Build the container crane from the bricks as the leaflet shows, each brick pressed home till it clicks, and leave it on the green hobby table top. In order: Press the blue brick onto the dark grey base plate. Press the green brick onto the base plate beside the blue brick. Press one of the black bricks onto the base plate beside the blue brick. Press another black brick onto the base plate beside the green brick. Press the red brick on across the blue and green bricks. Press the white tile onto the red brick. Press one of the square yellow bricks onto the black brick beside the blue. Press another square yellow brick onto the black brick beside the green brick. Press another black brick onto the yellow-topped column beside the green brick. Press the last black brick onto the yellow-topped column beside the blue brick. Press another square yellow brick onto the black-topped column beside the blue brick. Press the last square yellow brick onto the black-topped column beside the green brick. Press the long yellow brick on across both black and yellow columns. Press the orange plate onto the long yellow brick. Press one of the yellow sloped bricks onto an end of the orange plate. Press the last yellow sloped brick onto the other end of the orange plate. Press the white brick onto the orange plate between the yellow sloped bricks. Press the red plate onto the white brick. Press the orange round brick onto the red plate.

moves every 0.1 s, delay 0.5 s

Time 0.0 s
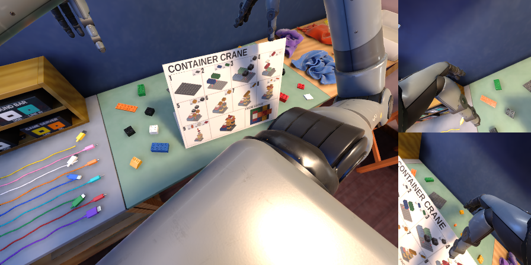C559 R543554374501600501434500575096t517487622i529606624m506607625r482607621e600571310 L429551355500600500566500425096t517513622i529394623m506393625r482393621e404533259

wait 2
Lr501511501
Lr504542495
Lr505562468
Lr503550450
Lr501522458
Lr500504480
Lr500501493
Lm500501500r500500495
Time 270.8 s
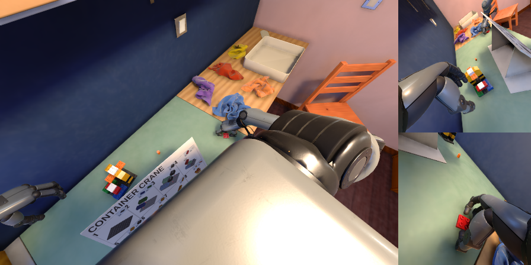C559 R539686357500600502401499517022t517520607i526572609m506544575r487540567e600588291 L387624260503600500455501411051t517487624i527420624m506420625r487460567e406582158

Rt500501500i500499499m500500499r500500499
Rt500502499i500497498m500500497r500500497 L500500500
hold
R500500500t500503499i499496499m500500497r500500497
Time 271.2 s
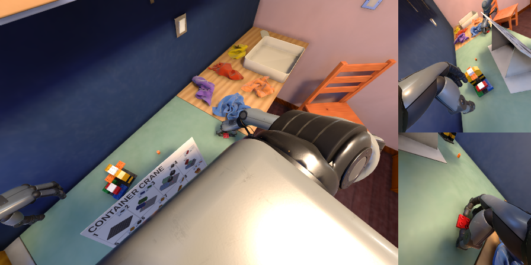C559 R539686357500600502401499517016t517522607i526567609m506544575r487540567e600588291 L387624260503600500455501411051t517487624i527420624m506420625r487460567e406582158

R500498500m500500497r500500497
R500495500m500500497r500500497
R500492500m500500497r500500497
R499490500
R499489500m500500497r500501498
R500493500
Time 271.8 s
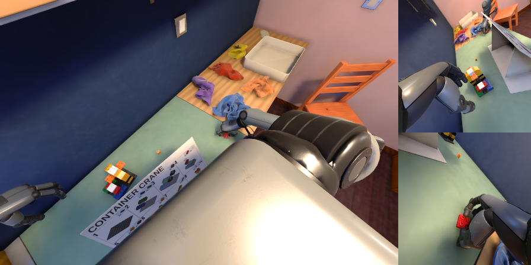C559 R539686357500600502401499517014t517524607i526566608m506544571r487540563e600588290 L387624260503600500455501411051t517487624i527420624m506420625r487460567e406582158

hold
hold
Rm500501499r500501499
R500499500
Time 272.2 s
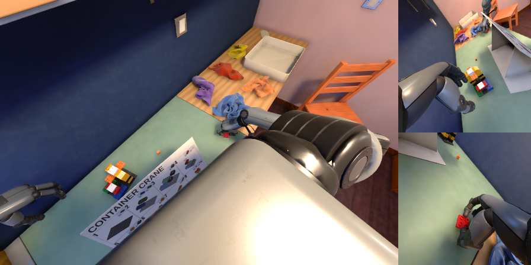C559 R539683357500600502402499517014t517525607i526567609m506544568r487540560e602585290 L387624260503600500455501411051t517487624i527420624m506420625r487460567e406582158

R500490500499497501500
R498481499499495500500
R490474495500493500500
R480470491500491500500
R469470486500490500500
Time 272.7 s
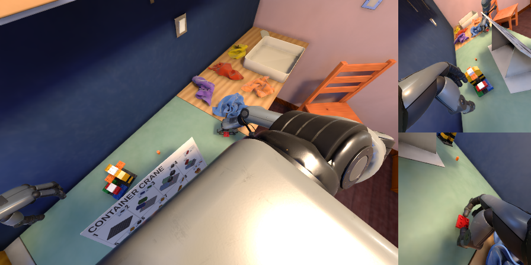C559 R539681357500600502402499517014t517525607i526567609m506545565r487542558e602585290 L387624260503600500455501411051t517487624i527420624m506420625r487460567e406582158

R461471482499490500500
R458473480499489500500
R457474480499489500500
R456476480499490501500
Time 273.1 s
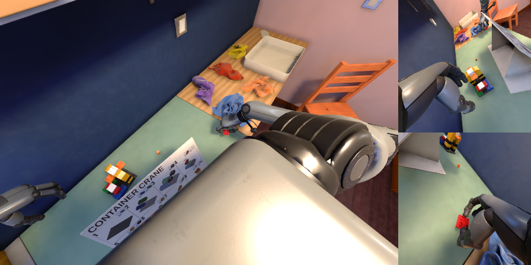C559 R535671355499600502400499507014t517525607i526567609m506545565r487542558e604580291 L387623260503600500455501411051t517487624i527420624m506420625r487460567e406582158

R456476479500490501500
R455477479500490500500
R455478479499490500500
R455479479499490500500
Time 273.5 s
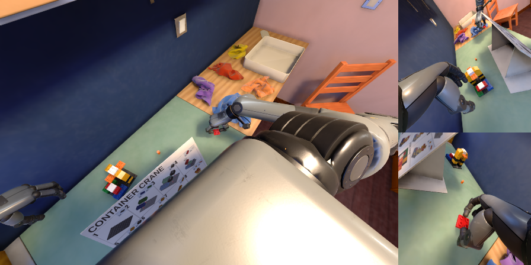C559 R518659347500600501400500491014t517525607i526567609m506545565r487542558e604577297 L387624260503600500455501411051t517487624i527420624m506420625r487460567e406582158

R455481479500490500500
R454483478500490501500
R454484478499490501500
R453485478499490500500
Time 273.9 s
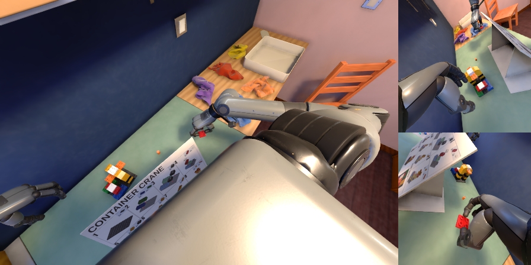C559 R498649338500600501403500477014t517525607i526567609m506545565r487542558e599579307 L387623260503600500455501411051t517487624i527420624m506420625r487460567e406582158

R452487478500490500500
R452489478500490501500
R452491478499490501500
R452493478499490500500e447519512
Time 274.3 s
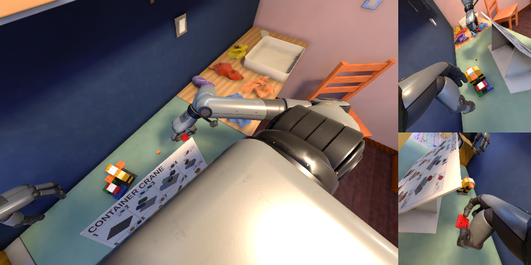C559 R479642329500600501407500463014t517525607i526567609m506545565r487542558e586587317 L387623260503600500455501411051t517487624i527420624m506420625r487460567e406582158

R452495478500490500500
R451497477500490500500
R451499477500490501500
R452500477500490501500
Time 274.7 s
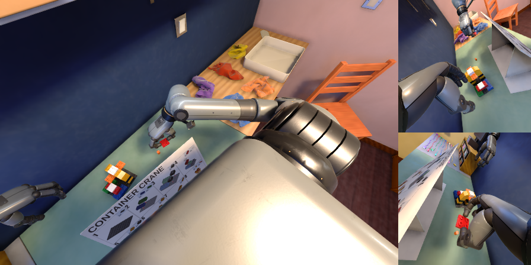C559 R458637320500600501414501449014t517525607i526567609m506545565r487542558e566596326 L387624260503600500455501411051t517487624i527420624m506420625r487460567e406582158

R452501478500491501500
R452503478499491500500
R453506479500490500500
R460511482500490501500
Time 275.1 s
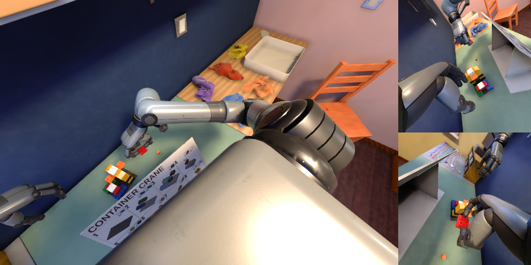C559 R437635310501600501423501437014t517525607i526567609m506545565r487542558e542600330 L387624260503600500455501411051t517487624i527420624m506420625r487460567e406582158

R469517486500491501500
R483521492500493501500
R495522498500494501500
R501518501
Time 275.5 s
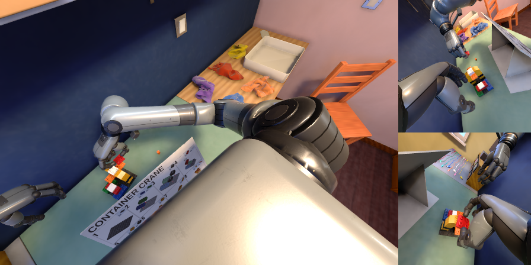C559 R416637300502600501433502426014t517525607i526567609m506545565r487542558e517599328 L387624260503600500455501411051t517487624i527420624m506420625r487460567e406582158

R502514501
R501509500
R499504500
R499502500
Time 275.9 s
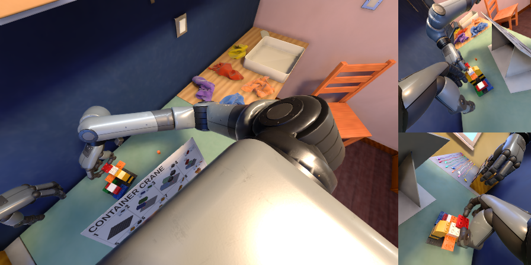C559 R407645297502600501443502418014t517525607i526567609m506545565r487542558e507598324 L387624260503600500455501411051t517487624i527420624m506420625r487460567e407582158

hold
hold
hold
hold
